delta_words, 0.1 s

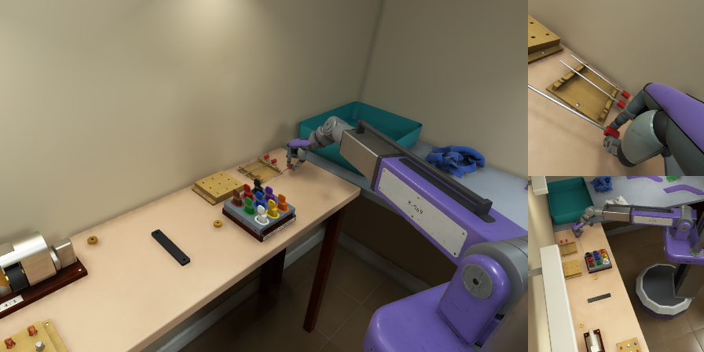R 154 636 1082, -12 99 0, -71 -9 70, 0, tips 15 38 122, 16 61 122, 7 31 73, -8 28 66, -17 31 57. Base. Camera 684, 4 54 84, 100 -8 0

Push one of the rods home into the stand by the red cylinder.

R right 24 down 12 near 33 tipaway 2 tipleft 3t503514495i502488497m500500498r500500497l500500500 B500500500
